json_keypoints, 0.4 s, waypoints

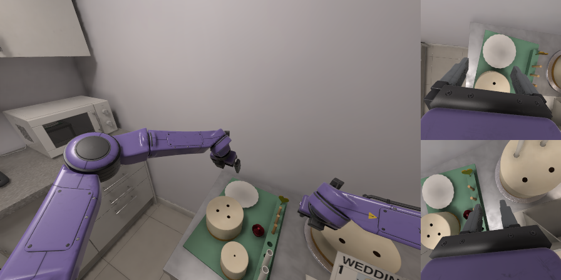R 532 -200 245, 48 -16 -87, -31 -95 0, 40. L 669 118 274, 49 -10 -87, -20 -98 0, 94. Base. Camera 136 28 720, 82 27 -50, 31 -95 0
{"right": {"points": [475.2, -181.5, 348.7, 541.7, -171.5, 244.9, 523.1, -228.8, 244.9]}, "left": {"points": [610.5, 130.3, 378.7, 657.2, 62.2, 274.6, 680.3, 173.8, 274.3]}, "base": [0.0, 0.0, 0.000]}

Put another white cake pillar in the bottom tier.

{"right": {"points": [374.2, -63.8, 326.1, 440.8, -62.1, 221.9, 415.1, -116.6, 222.0]}, "left": {"points": [610.6, 130.4, 378.6, 657.3, 62.2, 274.6, 680.5, 173.8, 274.3]}, "base": [-0.1, 0.0, 0.000]}
